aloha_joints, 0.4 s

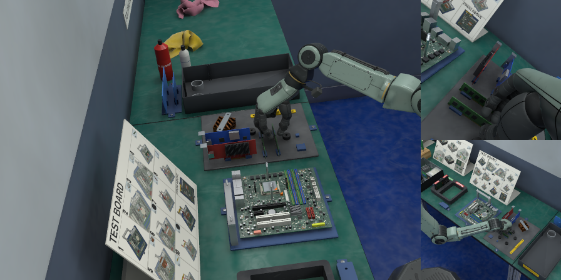R joints 28 14 88 24 -74 -42, 617 -182 36, 0 0 -100, 98 22 0, 12, tips 19 40 149, 31 72 151, 8 72 150, -14 49 80. Torso joints 709. Base. Camera 490 1070 991, 20 -77 -61, -98 -16 -12
[0.495, 0.252, 1.532, 0.420, -1.293, -0.730, 0.11, 0.019, 0.040, 0.149, 0.031, 0.072, 0.151, 0.008, 0.072, 0.150, -0.014, 0.049, 0.080, 0.709, 0.000, 0.000, 0.000]

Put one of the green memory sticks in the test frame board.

[0.495, 0.252, 1.532, 0.420, -1.293, -0.729, 0.00, 0.019, 0.045, 0.149, 0.031, 0.063, 0.150, 0.008, 0.066, 0.150, -0.014, 0.049, 0.080, 0.709, 0.000, 0.000, 0.000]
